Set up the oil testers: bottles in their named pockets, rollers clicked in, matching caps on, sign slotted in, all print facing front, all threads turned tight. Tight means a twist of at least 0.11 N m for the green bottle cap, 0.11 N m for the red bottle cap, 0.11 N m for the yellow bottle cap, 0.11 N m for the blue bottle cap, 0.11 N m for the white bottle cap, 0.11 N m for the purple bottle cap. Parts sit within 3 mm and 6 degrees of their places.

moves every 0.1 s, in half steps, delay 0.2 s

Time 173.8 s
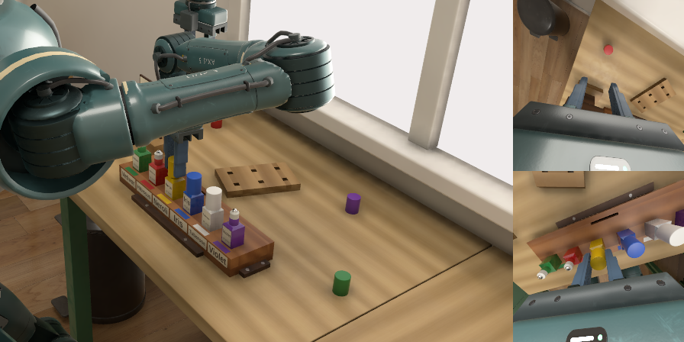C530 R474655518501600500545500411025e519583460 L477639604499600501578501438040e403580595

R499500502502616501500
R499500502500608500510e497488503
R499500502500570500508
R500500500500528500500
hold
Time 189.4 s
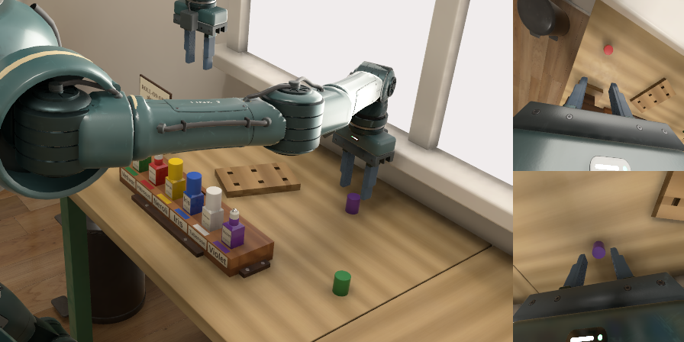C530 R557665529500600500438500578044e517602465 L477639604499600501578501438040e403580595

hold
R500516500503500497500
R498532499
R498542499503500497500
R499538502
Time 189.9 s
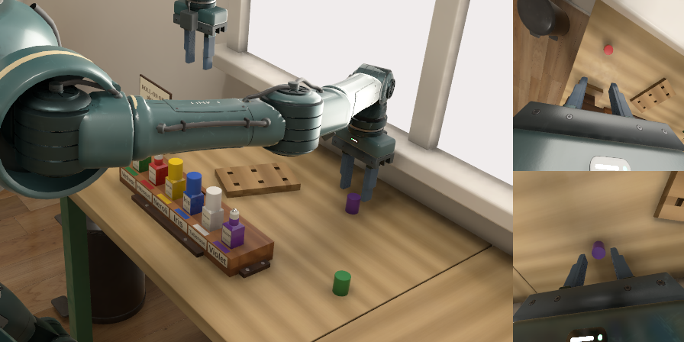C530 R557667529502600501437500578044e518602465 L477639604499600501578501438040e403580595

R500524500
R500508500
hold
R500500500500500500460
R500500500500500500460
R500500500500500500460
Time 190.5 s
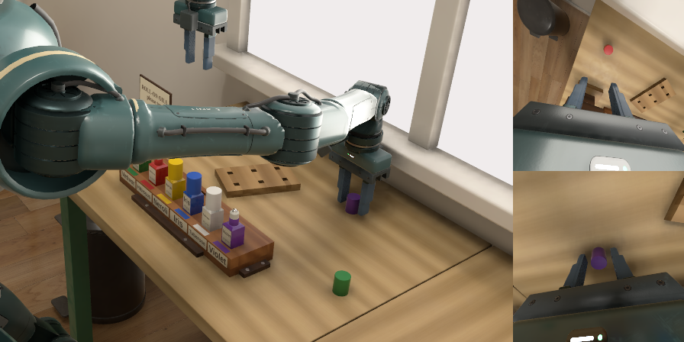C530 R557673530502600502437500578044e517606464 L477638604499600501578501438040e403580595

R500500500500500500466
hold
hold
hold
hold
R493484495499498502500
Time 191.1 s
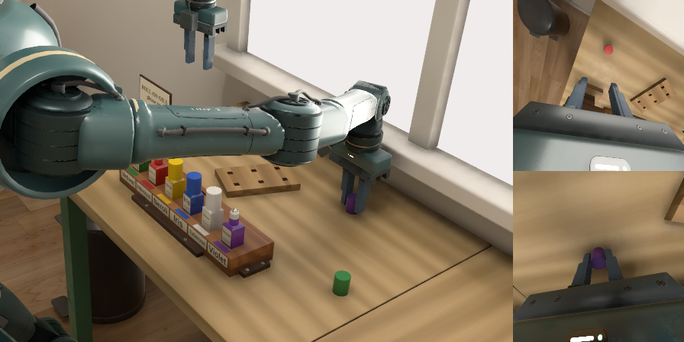C530 R557674530502600502437500578025e517606464 L477639604499600501578501438040e403580595

R482466486499492502500
R461456470499484502500
R440458452497474501500e527460418
R426458439497468501500e524460406
R419456436499466502500
R415456434499464502500
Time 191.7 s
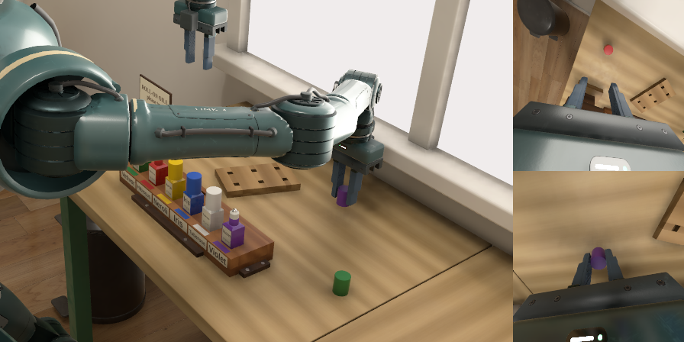C530 R549666524502600501429500570025e522600453 L477638604499600500578501438040e403580595

R418456433499464502500
R418454433499464502500
R417454435499464502500
R417454435497464501500
R417456435497464501500
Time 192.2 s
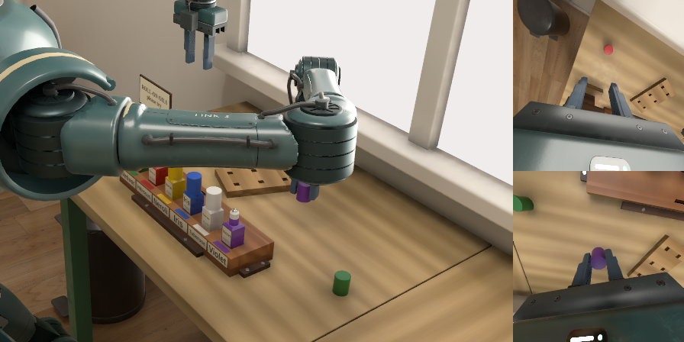C530 R529655507502600502411501545025e524593430 L477638604499600500578501438040e403580595

R418462433499464502500e487480444
R420470434499464502500
R435490445497470503500
R453508462497480503500
R476514481498490504500
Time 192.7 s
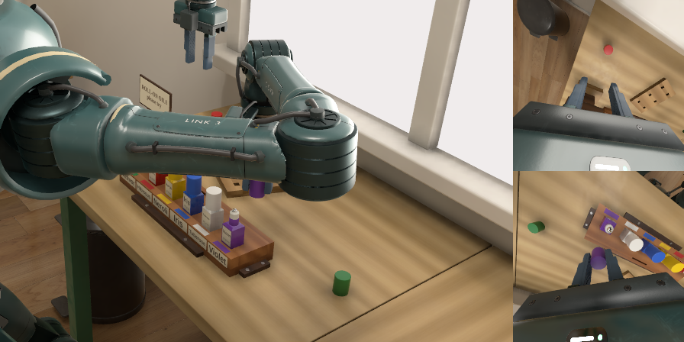C530 R508645490501600502401501515025e521589415 L477638604499600500578501438040e403580595

R490508493
hold
hold
hold
R500508500501500498500
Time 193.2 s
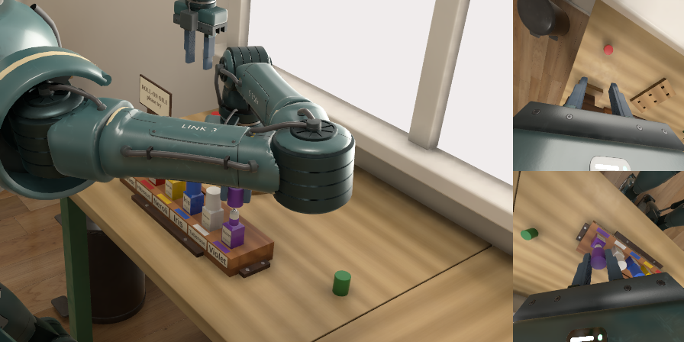C530 R501646485500600501400500505025e520590411 L477639604499600501578501438040e403580595

R499516497
R499524497
R500526500
R500526500
R500524500502508501500
R500516500502548501500
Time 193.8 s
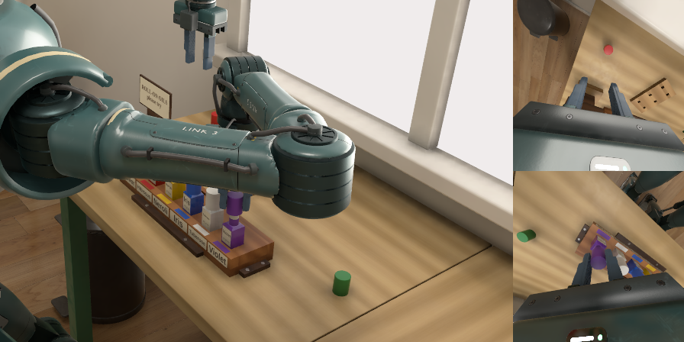C530 R501651484500600501400500505025e520592411 L477638604499600501578501438040e403580595

R500506500500592500500
R500506500499616502500e500498504
R500506500499620502500
R498506499501622503500
R498506499501622503500
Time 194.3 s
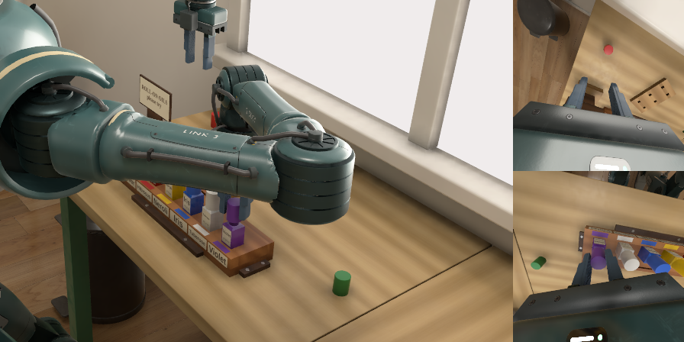C530 R501653484501600502417500555025e520593411 L477638604499600501578501438040e403580595

R498506499500622504500e499500502
R497506501500624504500
R497506501500622504500
R499506502501622503500
R499506502503622503500e498498499
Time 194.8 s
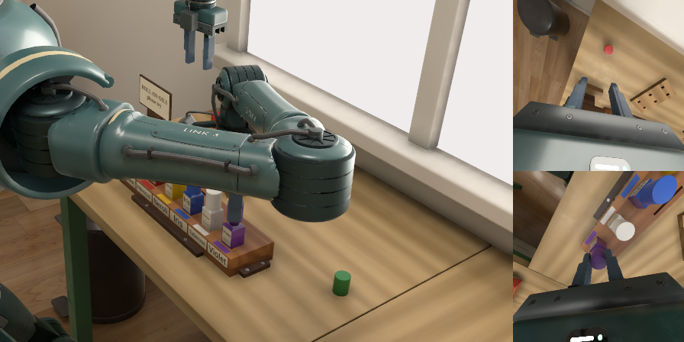C530 R501653484502600501510499600025e521593411 L477639604499600501578501438040e403580595

R499506502503622503500
R500506500501622503500
R500506500502622501500
R500506500502624501500
R500506500502622501500e500502496
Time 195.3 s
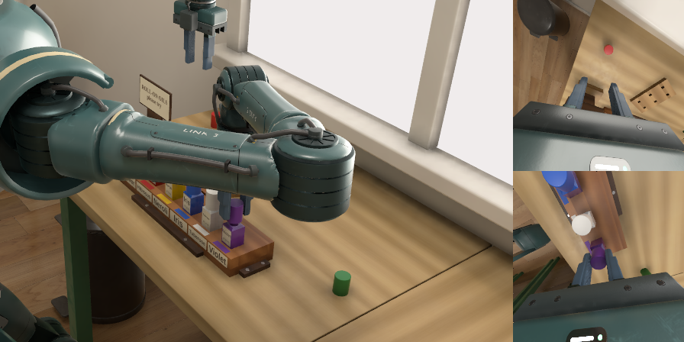C530 R501653484501600501592499539025e521593411 L477638604499600501578501438040e403580595

R500506500501624503500
R499506502501622503500
R497506501501624503500e499502502
R497506501502622501500
R498506499501622503500
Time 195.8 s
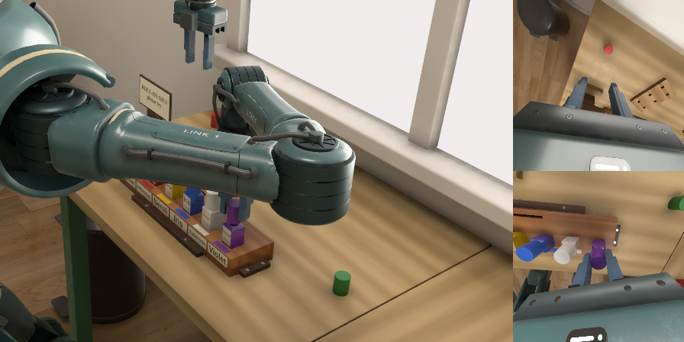C530 R501654484501600501577500437025e521594411 L477638604500600501578501438040e403580595

R500506500501622503500e499500497
R499506502501624503500 Le501496498
R497506501501624503500
R497506501501624503500
R499506502501614503510
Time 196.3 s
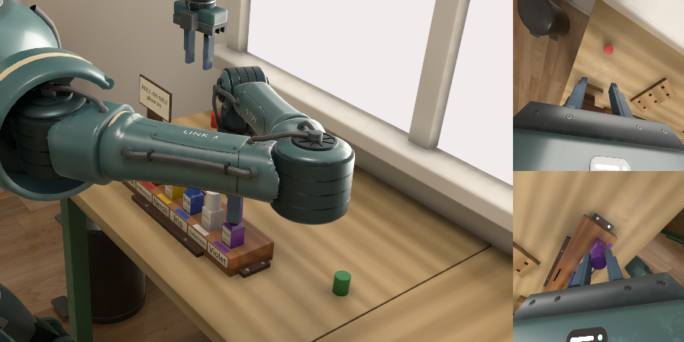C530 R501654484501600501481501402025e521593411 L477639604499600501578501438040e403580595

R499506502501576503508
hold
R498500499500506500500
R500498500500492500500
R500500500500454500500
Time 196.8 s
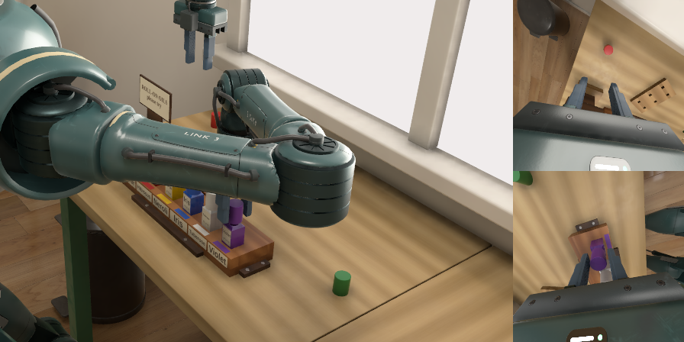C530 R501655485500600502418501443033e521594411 L477639604499600501578501438040e403580595

R500500500501412498500e499494502
R500500500501390498500
R500498500501386498500
R500500500500386500500
R500500500499384497500
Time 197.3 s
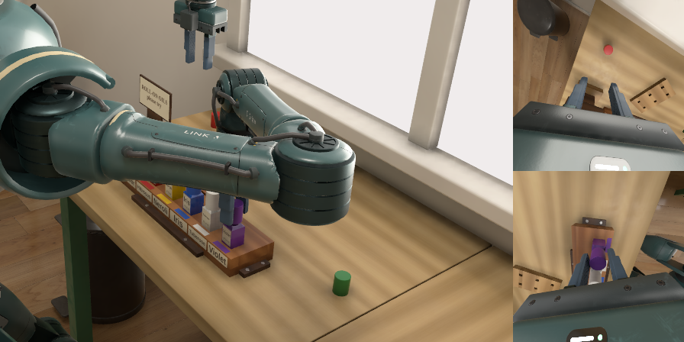C530 R501654485501600502456502410033e521594411 L477638604499600501578501438040e403579595

R500500500501384498500e499494502
R500500500501386498500
R500500500500386500500
R500500500501384498500
R500500500501386498500
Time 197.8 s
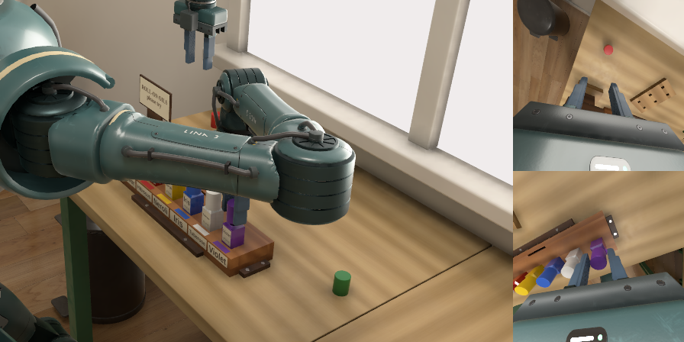C530 R501654484500600502554501416033e520593411 L477639604499600501578501438040e403579595

R501500498501386498500e498492499
R500500500498386499500
R500500500499384497500
R500500500501386498500
R501500498500386500500
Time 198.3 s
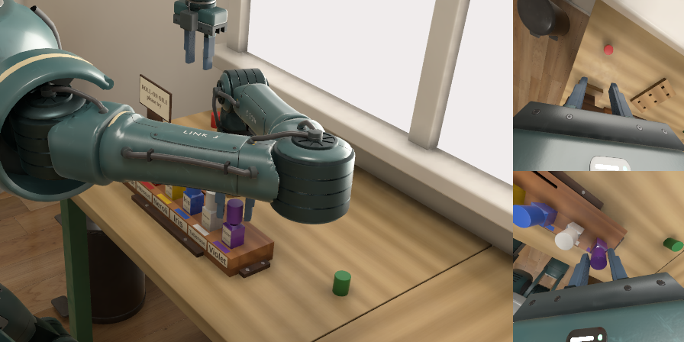C530 R501654484500600501600499502033e520593411 L477639604499600501578501438040e403580595

R500500500500384500500e500496500
R499500502500386500500
R499500502501386498500
R500500500501386498500
R500498500501386498500
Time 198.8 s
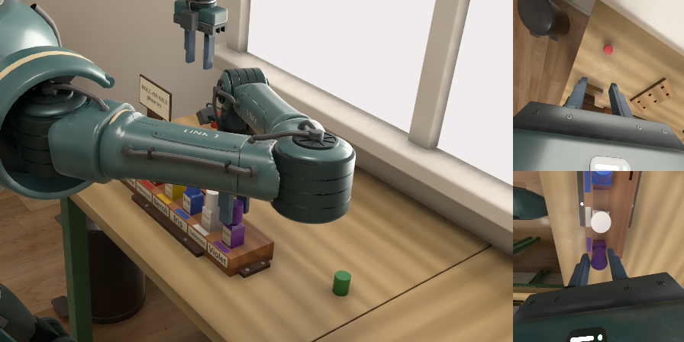C530 R501654484500600501550499586033e521593411 L477638604500600501578501438040e403579595

R501500498501386498500e498494499
R500500500498386499500
R500500500498392499467
R500500500500430500500
R501500498500472500500
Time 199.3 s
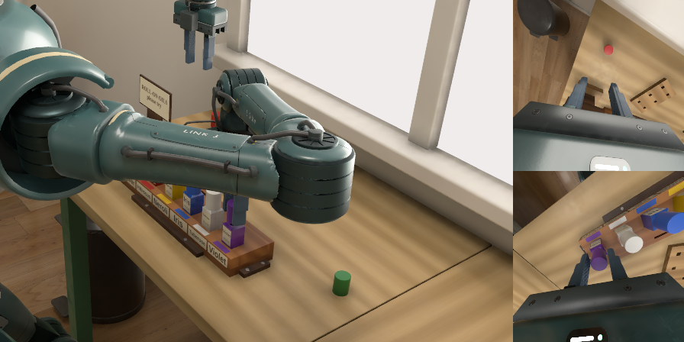C530 R501654484500600501453499588033e520593411 L477639604499600501578501438040e403580595

R500500500
hold
hold
R500500500502546501500
R500500500502590501500
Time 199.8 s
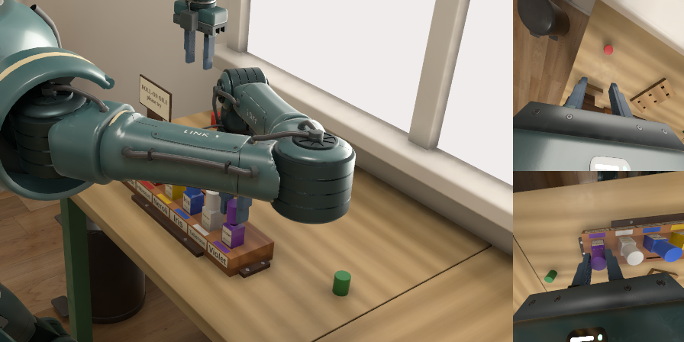C530 R501654484500600501428500569025e521593411 L477638604499600501578501438040e403580595

R500500500500612500500e500494500
R499500502499614502500
R500500500499616502500
R500500500500616500500
R500500500502614501500
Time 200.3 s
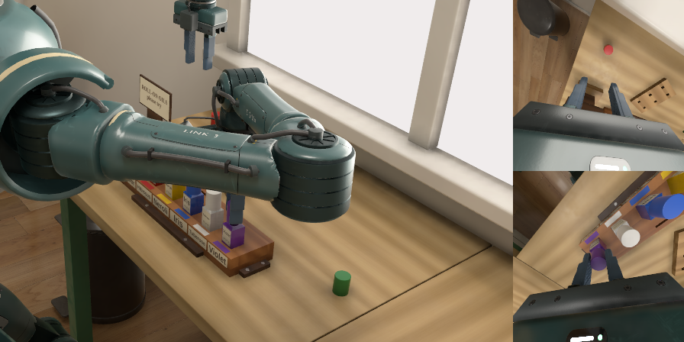C530 R501654484501600501491499600025e521593411 L477639604499600501578501438040e403580595

R500500500501616503500e499500497
R500500500499614502500
R500500500499616502500
R498500499499614502500e500500500
R498500499499614502500
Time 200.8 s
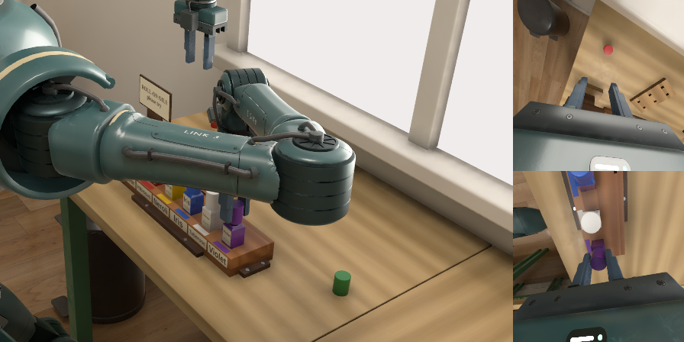C530 R501654484500600501580499560025e521593411 L477638604499600501578501438040e403579595

R498500499499614502500
R498500499499616502500e500498500
R498500499499616502500
R498500499499614502500
R498500499499614502500
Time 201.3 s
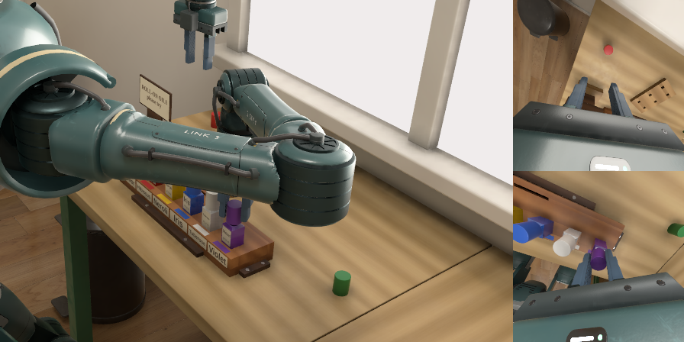C530 R501654484501600501593500463025e521594411 L477639604499600501578501438040e403579595

R498500499501614503500e498498499
R500500500501614503500
R499500502499614502500
R499500502499616502500
R499500502501616503500e499500502
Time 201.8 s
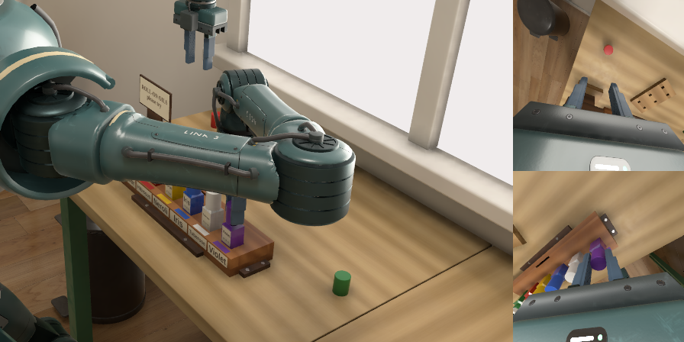C530 R501655484501600502517501401025e520594411 L477639604499600501578501438040e403580595

R500500500502616501500
R499500502502608501510
R499500502502570501508
hold
R500500500500504500500
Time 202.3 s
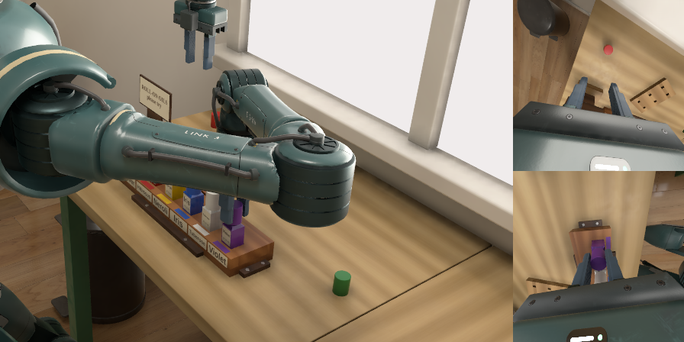C530 R501655484501600501425501433025e521594411 L477638604499600501578501438040e403579595

R500500500500492500500
R500500500500454500500
R501500498500412500500e498492499
R501502498500390500500
R500500500501388498500
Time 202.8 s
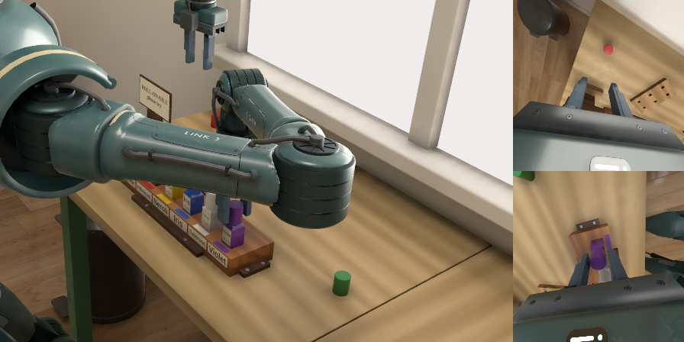C530 R501655485501600502426502433033e521595411 L477639604499600501578501438040e403579595

R500500500501386498500
R500500500499386497500
R500500500499384497500e501494503
R500500500501384498500
R500500500500386500500
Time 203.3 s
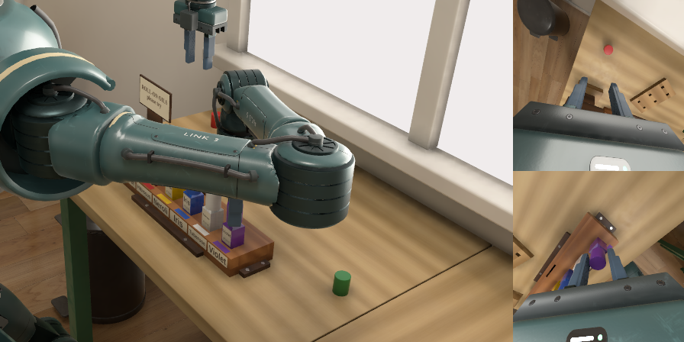C530 R501655484500600501516501401033e521595411 L477638604499600501578501438040e403580595

R500500500500386500500
R500500500501386498500e499496497
R500500500501386498500
R500500500499386497500
R500500500498386499500
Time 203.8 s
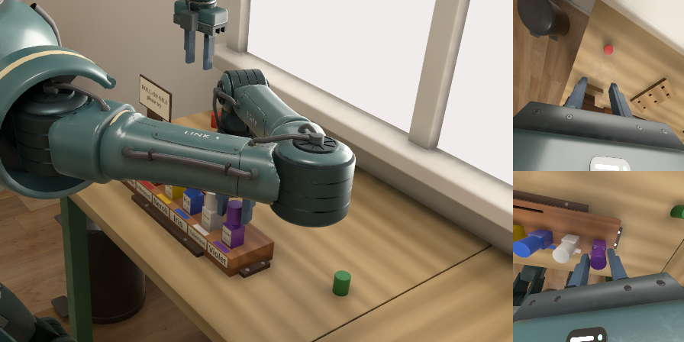C530 R501655484500600502593500462033e520594411 L477639604499600501578501438040e403580595

R500500500500384500500e500496500
R500500500500386500500
R500500500501386498500
R500500500501386498500
R500498500500386500500
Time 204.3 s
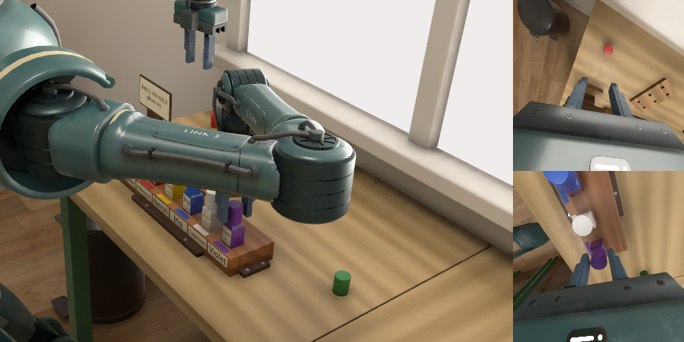C530 R501655484500600501581499559033e521593411 L477638604500600501578501438040e403579595

R500500500500384500500e499494502
R500502500501384498500
R500500500501384498500
R500500500501384498500
R500500500498394499467e502496501
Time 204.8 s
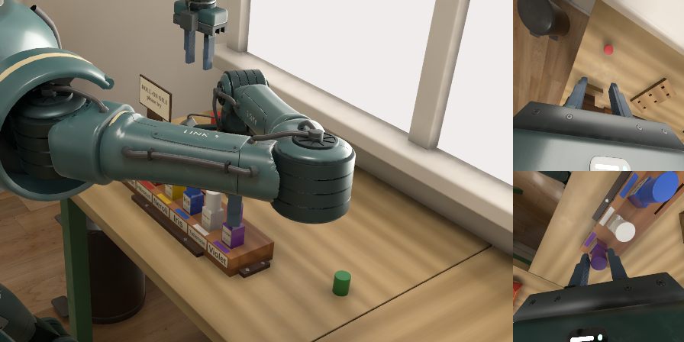C530 R501655484500600502492498600033e520593411 L477639604499600500578501438040e403580595

R500500500498432499500
R500500500500472500500
hold
R500500500500508500500
R500500500500546500500
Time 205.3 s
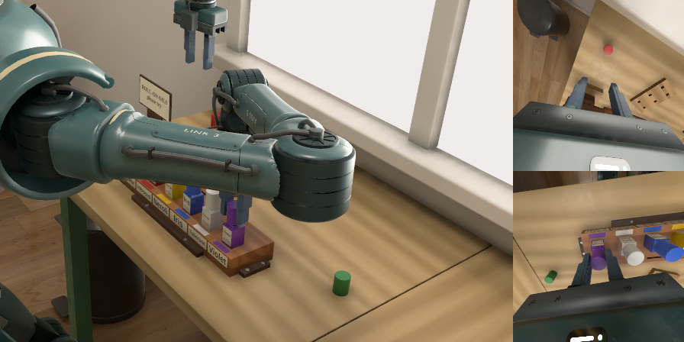C530 R501655484500600501428500569025e521593411 L477639604499600501578501438040e403579595

R500500500500588500500
R500500500502610501500
R500500500501614503500e499498497
R500500500501614503500
R500502500499616502500
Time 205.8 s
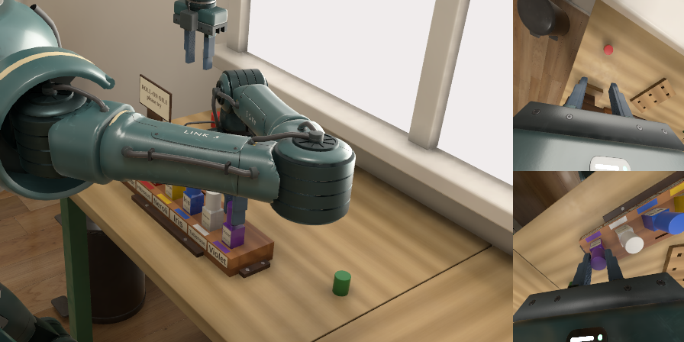C530 R501655484501600501471499596025e521594411 L477639604499600501578501438040e403580595

R500502500499616502500
R500502500499616502500e500498500
R500502500500614500500
R500502500500614500500
R500502500499614502500
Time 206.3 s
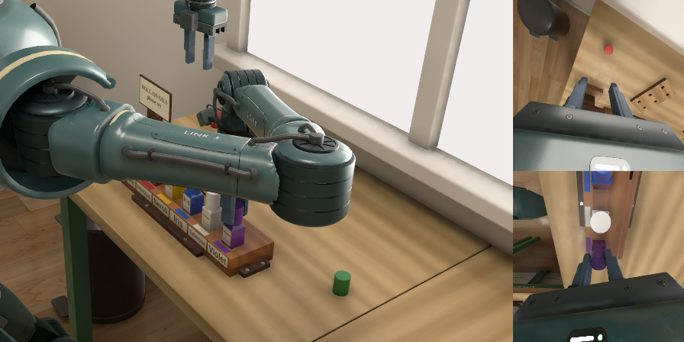C530 R501655484500600501566499575025e520594411 L477639604499600501578501438040e403579595

R500502500501616503500e499498497
R498502499500614500500
R498502499500616500500
R498502499499616502500
R500502500501616503500
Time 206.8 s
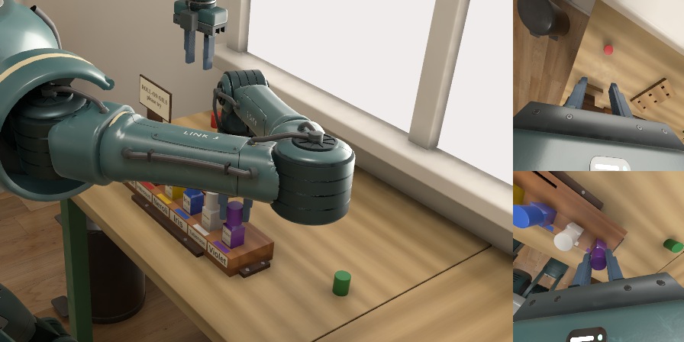C530 R501655484501600501598499483025e521594411 L477639604499600501578501438040e403580595

R500502500501614503500e499500502
R498502499501614503500
R497502501499614502500
R497502501499614502500e501500503
R499502502501614503500
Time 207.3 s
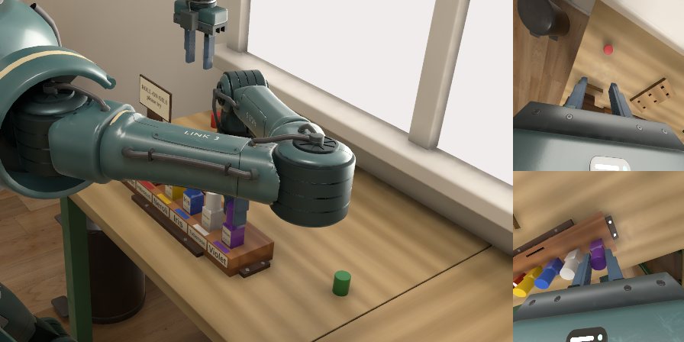C530 R501655484501600501536501407025e521594411 L477638604500600501578501438040e403579595

R500502500501616503500
R500502500501614503500e499502497
R499502502501608503510
R499500502500568500508
R500500500500528500500
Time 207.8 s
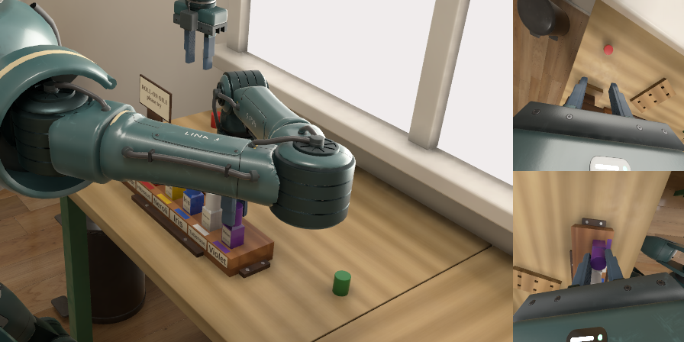C530 R501655484500600501439501421025e521595411 L477638604499600501578501438040e403579595

hold
R500500500
hold
hold
R499500502500454500500
R499498502501408498500e501494503 Le498500499
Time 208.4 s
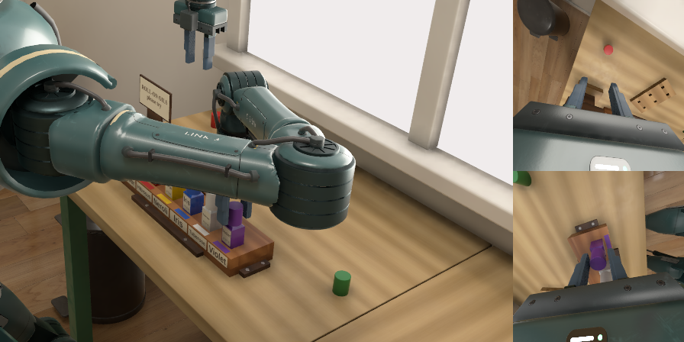C530 R501655484500600501418501443033e521595411 L477639604499600501578501438040e403579595

R499498502501386498500
R499500502501386498500
R500500500500386500500
R502500501500386500500e500494500
R500500500501384498500
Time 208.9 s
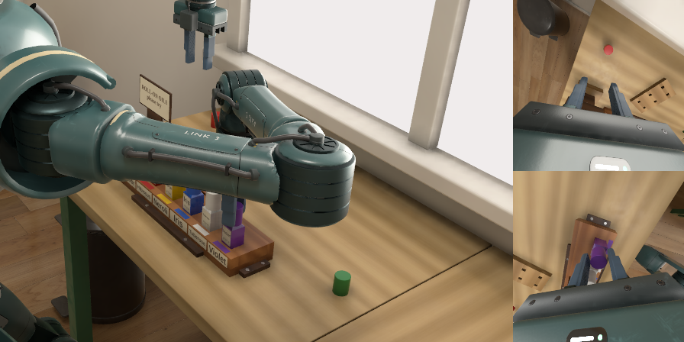C530 R501655485501600502476502403033e521595411 L477639604499600500578501438040e403579595

R500500500501384498500
R501500498499384497500
R501500498499386497500
R500500500501386498500e500494500 Le500502500
R499500502500386500500
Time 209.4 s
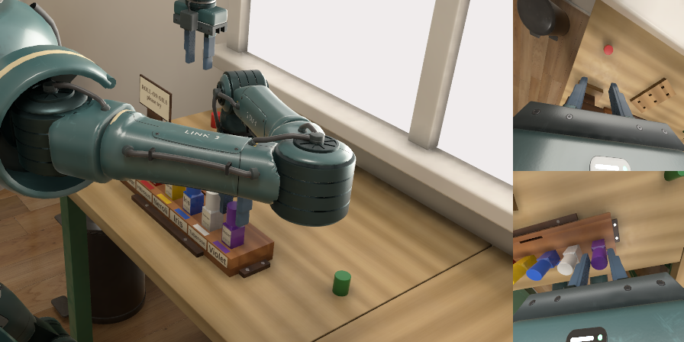C530 R501655485500600501570501429033e521594411 L477639604499600501578501438040e403579595

R500500500500386500500
R500500500500384500500
R500500500501386498500
R500500500501384498500e499494502
R500500500501384498500
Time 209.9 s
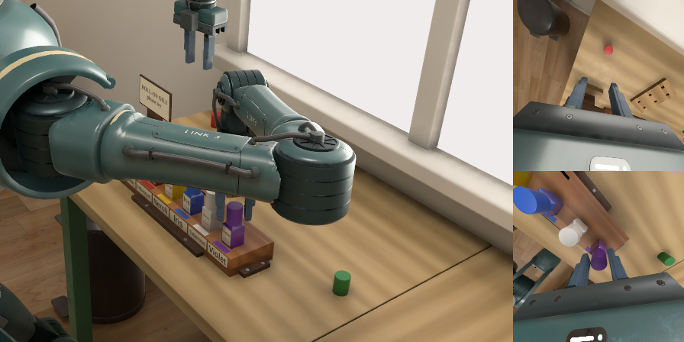C530 R501655485500600501597500522033e521594411 L477639604499600501578501438040e403579595

R500500500500386500500
R500500500500384500500
R500500500501386498500e499496502
R500500500501386498500
R500500500501386498500
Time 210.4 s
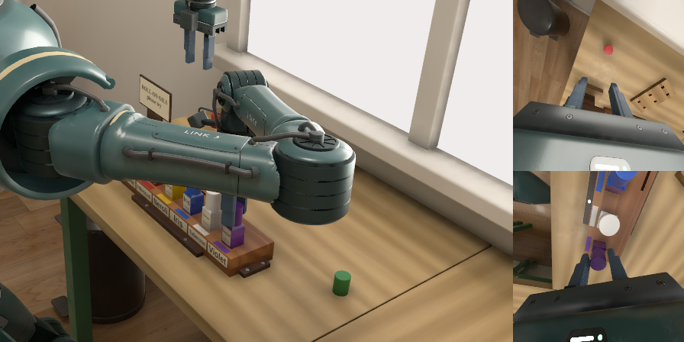C530 R501655485500600501531499595033e521594411 L477638604499600501578501438040e403579595

R500500500499384497500
R500500500499394497467e501496503
R500500500500430500500
R500500500500472500500
hold
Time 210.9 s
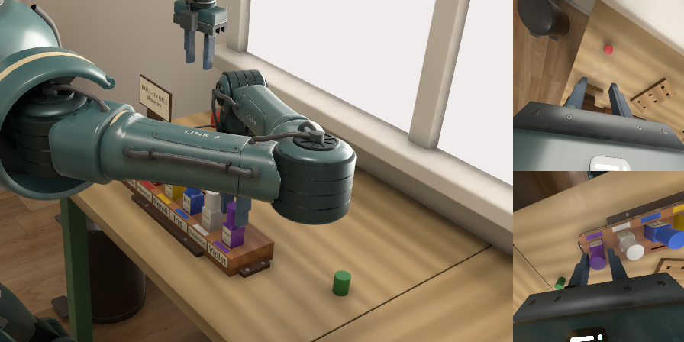C530 R501655485501600501437499577032e521593411 L477638604499600501578501438040e403579595

R497500501500508500500
R500500500499546502500
R500500500501586503500
R500500500501610503500
R497500501501614503500e499498502
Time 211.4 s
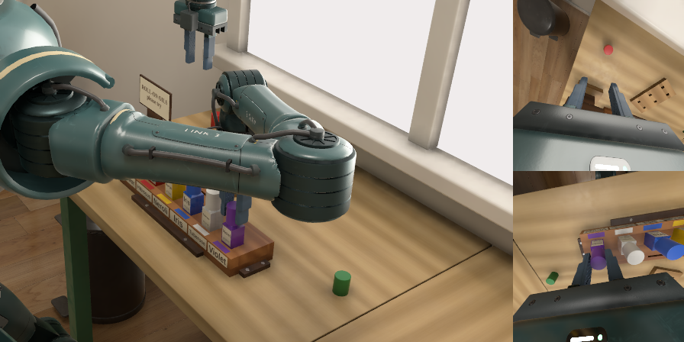C530 R501655485501600501436500577025e521593412 L477639604499600501578501438040e403579595

R497500501499614502500
R497500501501616503500
R497502501501614503500
R497502501501616503500e500498496
R499500502501616503500
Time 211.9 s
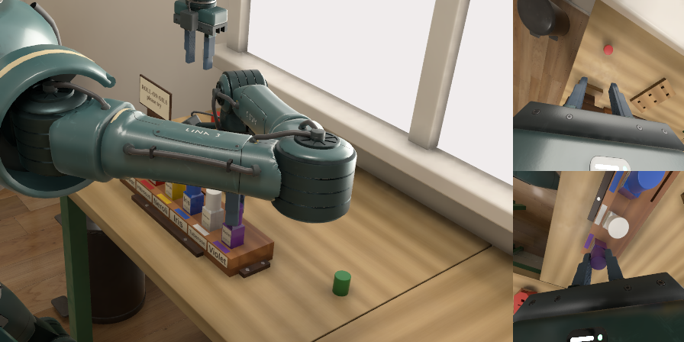C530 R501655485501600501530499595025e521594412 L477639604499600501578501438040e403579595

R499500502504614502500
R498500504504616502500
R498500504502614501500e500500500
R498502504501616503500
R498500504504616502500
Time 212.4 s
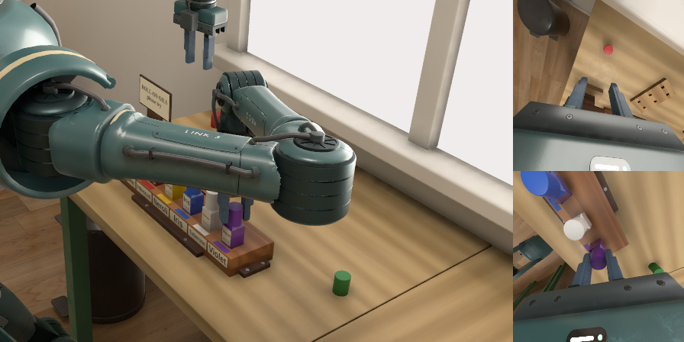C530 R501655484501600501597499524025e521594411 L477638604499600501578501438040e403579595

R499500502504614502500
R499500502504614502500e498498495
R500500504502616501500
R500502504502616501500
R499502502502616501500
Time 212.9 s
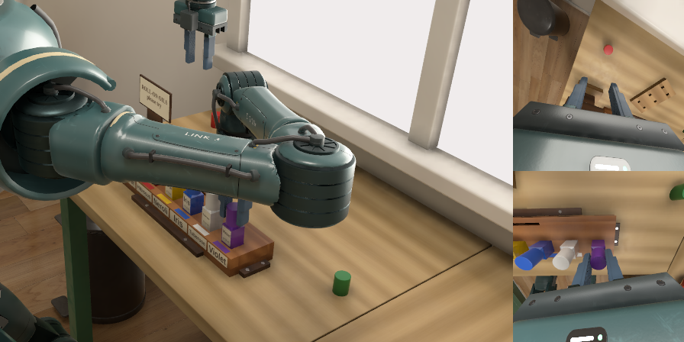C530 R501656484501600501571500430025e521594411 L477638604499600501578501438040e403579595

R499500502504616502500e498500495
R501500503502614501500
R500502504502614501500
R498502504502616501500
R501502503502612501500e499498497
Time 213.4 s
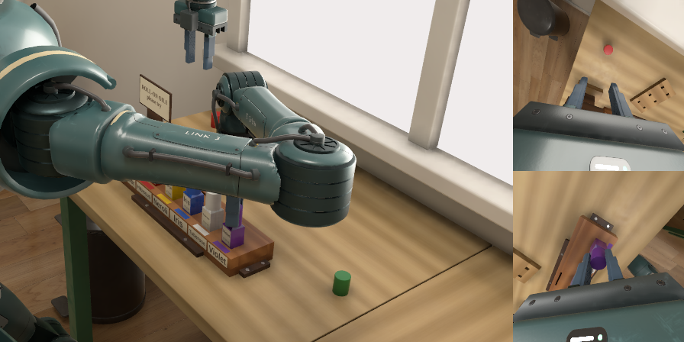C530 R501656484501600501476501403025e521595411 L477638604499600501578501438040e403579595

R502500501502572501500
R502500501502530501512
R500500500
hold
hold
